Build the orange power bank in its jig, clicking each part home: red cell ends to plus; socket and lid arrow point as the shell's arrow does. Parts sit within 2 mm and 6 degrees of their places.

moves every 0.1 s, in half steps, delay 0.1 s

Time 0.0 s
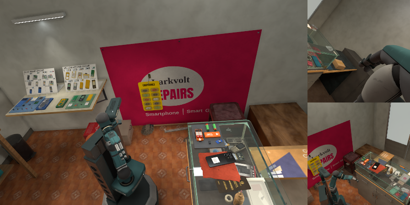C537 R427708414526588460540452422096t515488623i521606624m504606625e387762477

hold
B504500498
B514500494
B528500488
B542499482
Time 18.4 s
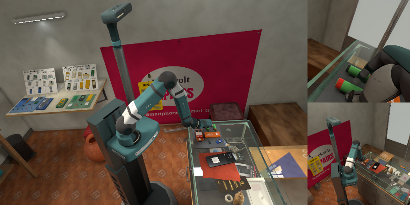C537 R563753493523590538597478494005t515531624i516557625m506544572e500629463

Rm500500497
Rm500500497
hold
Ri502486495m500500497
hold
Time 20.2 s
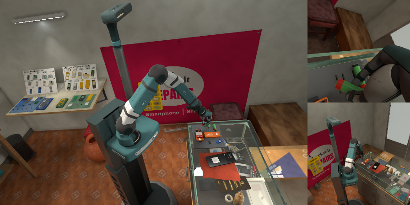C537 R559743490495597477579518559005t515531624i516557626m506545563e490618462

R486502498463432527500
R486502496467432528500
R486502496470430530500
R486502496474428532500
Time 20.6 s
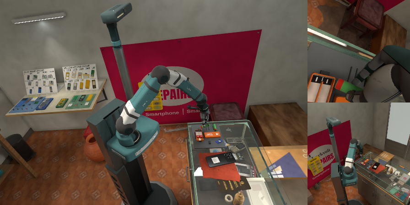C537 R557743488495587450538547579005t515531624i516557626m506545563e493622465

R485502495478430532500
R486502493484430534500
R486502491486428538500
R486500491490430540500
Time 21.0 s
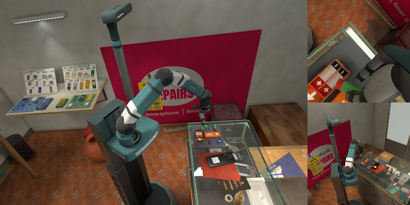C537 R554743487505579439484561577005t515531624i516557626m506545563e498629469

R485500490494432541500
R485500490499432544500
R485500489503432546500
R487498490508434548500
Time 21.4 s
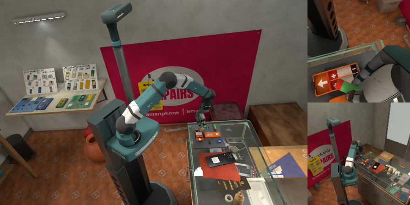C537 R551743485512580441433551555005t515531624i516557626m506545563e502637472

R487498490511438552500
R490498489515442552500
R489502490518448551500t503514496
R492514494515462538500
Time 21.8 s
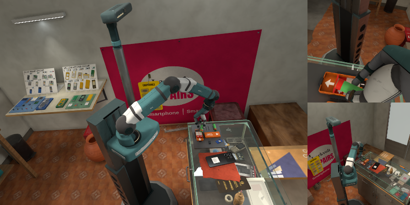C537 R549743482506588453404517521005t515531624i516557626m506545563e507646473

R495526497510478525500
R498522499503490512500
hold
hold
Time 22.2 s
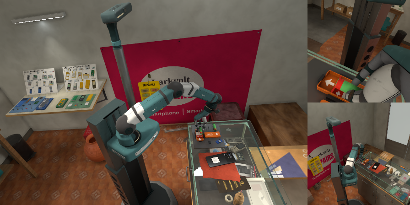C537 R548747482497591459400500507005t515531624i516557626m506545563e509653473

hold
R496506498501500498500
R495512496503498499500
R497514496
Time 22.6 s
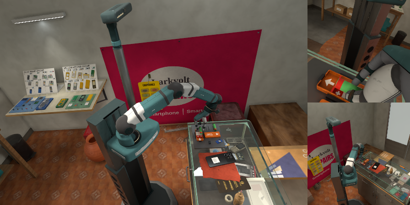C537 R548747482498591459400501507005t515531624i516557626m506545563e509653473

R499512497
R500510500
R500508500
R499506502
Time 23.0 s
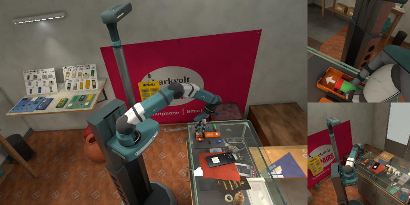C537 R547750482498592460400500507005t515531624i516557626m506545563e510654474

R500502504
R500502504
R499502502
R498504499
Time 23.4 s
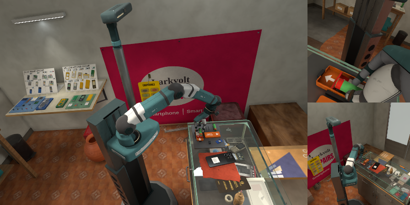C537 R547751482498592460400501507005t516531624i516557626m506545563e510655474

R501504498
hold
hold
hold
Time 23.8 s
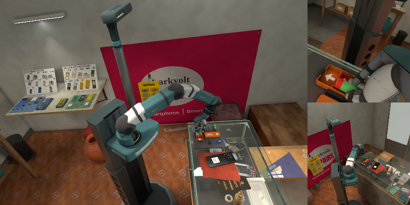C537 R548751482498592460400501507005t516531624i516557626m506545563e510655474

Rt501511497i501490496
Rt500504499i500497499
Rt500499500i500501500
Rt500497500i500503500
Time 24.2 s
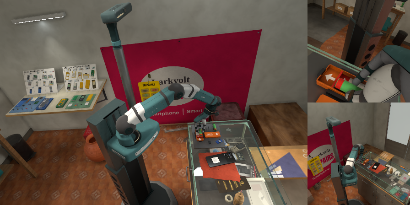C537 R548751482498592460400501507007t515530624i516558626m506545563e510655474

Rt500497500
Rt500499500i499504500m500500501
Rt500502500m500501504
R498498499m500499506
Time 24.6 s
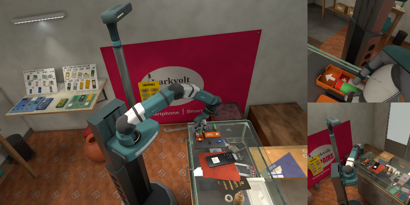C537 R548751482498592460400501507010t515529624i515562626m506545564e510655474

Rm500497506
R500494500m500499506
R503490499m500501504
R503490499m500501503
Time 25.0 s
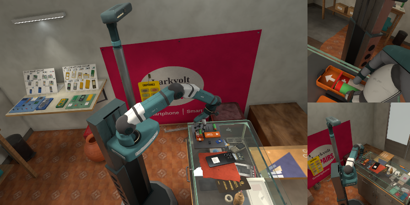C537 R548750482498592460400501507008t516531624i515563626m506544572e510654474

R503492499m500500502
hold
Rm500500502
hold
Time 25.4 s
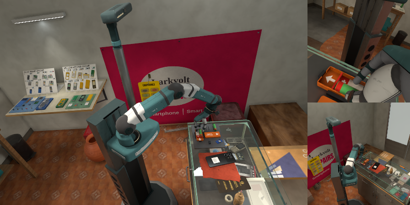C537 R548749482498592460400501507008t516531624i515563626m507544574e510654474

hold
Rt500505500i501493499
hold
Ri501493500
Rt499504500i500495500
Rt499504500i500495500
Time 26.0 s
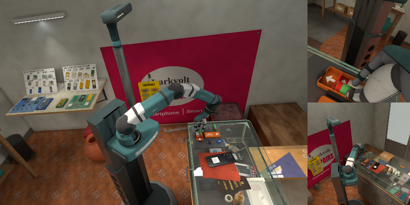C537 R548749482498592460400501507000t516535624i516556626m507544574e510654474

Rt500504500i501495500
Rt500505500
Rt500505500
Rt500502499i500496499
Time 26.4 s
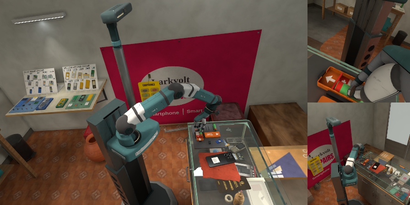C537 R548749482498592460400501507000t515539625i517551626m507544574e510654474

Rt500505498i500495498m500500498
R500502500m500500497
hold
R500504500i501496499m500500497
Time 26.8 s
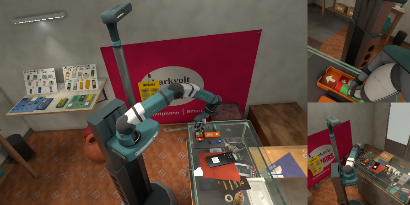C537 R548750482498592460400501507000t515540624i517551625m507544572e510654474

R500510500m500500497
R498514499
R498518499t501507498i501491497
R501520498m500500499
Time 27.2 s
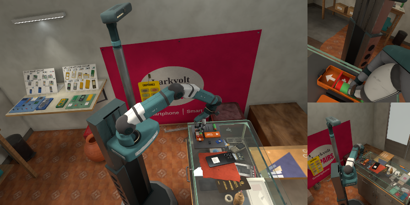C537 R548750482498592460400501507000t515539624i517551625m507544569e510655474

R501522498
hold
hold
R503518499
R503510499
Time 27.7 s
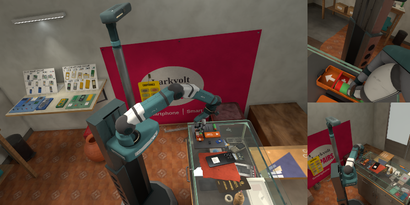C537 R548750482498592460400501507000t516539625i517550625m507544568e510655474

R501506498
hold
R501506498
hold
hold
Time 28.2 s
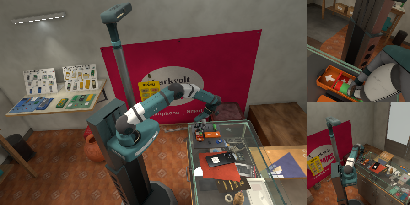C537 R548750482498592460400501507000t516539625i517550625m507544568e510655474

R501484498t500506498i501495498
R503462499499502497500t499495500i499508501m500500502
R508454502492518480500t499483500i498521501m500499505
R513462506484536464500t500479500i498526501m500500505
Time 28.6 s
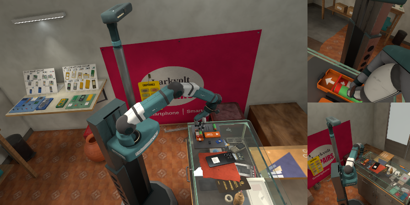C537 R549745482501591458401506511000t515534625i516554626m507544570e508650473

R515480510480550453500t501483500i499522500m500500504
R519494511482558449500t501491500i500512499
R520500509486562449500
R521500508492564452500
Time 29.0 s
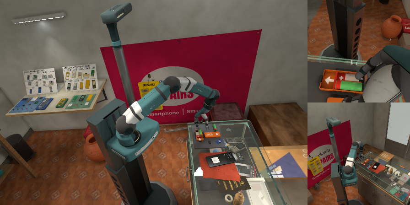C537 R553742484511582444420541544027t515518625i515576626m507544574e504640472

R522500506495566454500
R523502507499568455500
R525500508503570457500
R524498505508570460500
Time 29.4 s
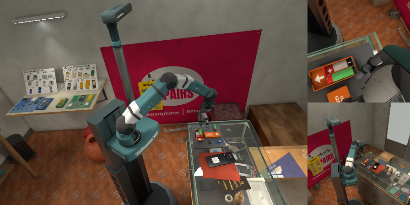C537 R557742486507578438465561572028t515517625i515576626m507544574e501633469

R522498504512570461500
R522498504514570465500
R522498504518570467500
R522498504523570466500
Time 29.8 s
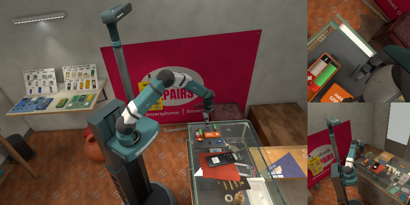C537 R562742487497584446526553581028t515517625i515576626m507544574e497627466

R520498505526570468500
R520496505532570471500
R521496503535568472500
R519498502539566474500
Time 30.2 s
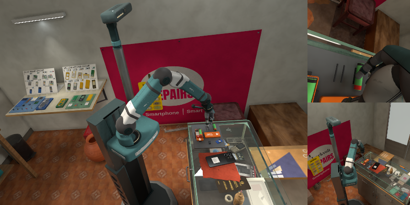C537 R566742489493594466567530568028t515517625i515576626m507544574e494621462

R517500501541564475500
R518500500545562475500
R518500500550560475500
R516500499553556477500
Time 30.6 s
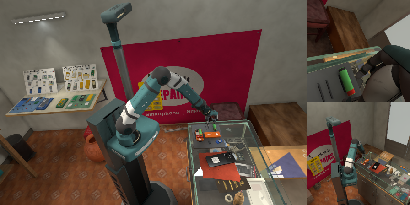C537 R571742490504600503595495531028t515517625i515576626m507544574e493619460

R515502501555552477500
R515506501554546479500
R512518499543534485500
R507526499528522491500
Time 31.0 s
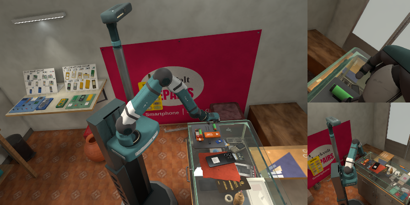C537 R574743491520593530598479500028t515517625i515576626m507544574e496623460

R503520499513510495500
hold
hold
R500500500500500500500
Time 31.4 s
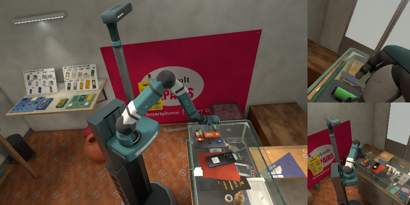C537 R574745492523591535597477494028t515517625i515576626m507544574e498625460

R502504501t500507500i500494500
R504520502
R506536501t500507500
R506538501t500506500i500494500
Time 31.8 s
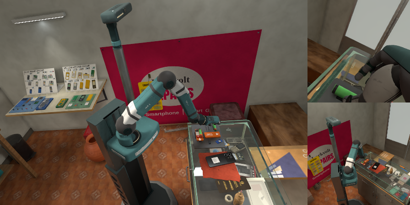C537 R575749492523591535597478494019t516523625i516571626m507544574e501628461

R507530499t500505500i500494500
R503516499t500505500i500494500
R501506498t500506500i500494500
Ri500494500
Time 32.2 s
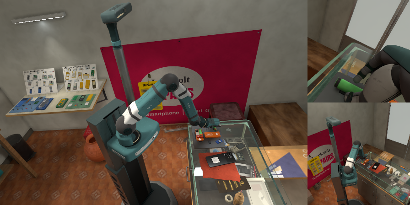C537 R576753492523591535597477494009t516529625i516563626m507544574e503632461

Rt499506500i500494500
Rt499502499i501493499
Rt499501499i501493500
Rt499507498i500495499
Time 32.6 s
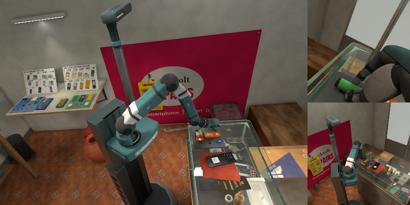C537 R576753492523591535597477494007t516530625i516559626m507544574e503632461

Rt500513497i501492497m500500498
Rt501518495i502488494m500500497
Ri502487495
Rm500500497
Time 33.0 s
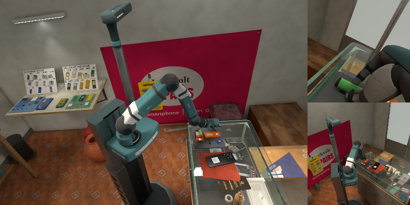C537 R576753492523591535597477494004t516532625i516558625m507544572e503632461

Rm500500497
Rm500500497
hold
Rm500500497
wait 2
R500500500m500500497
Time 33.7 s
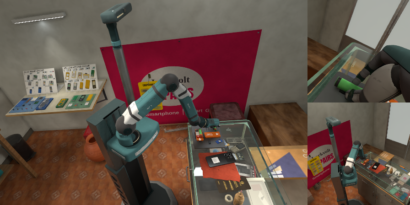C537 R576753492523591535597477494005t516532625i516558626m507544567e503632461

R500494500
R500478500t500513496i502489496m500500497
R495462497t500509498i501492498m500501498
R466460488t500508498i501494498m500501499
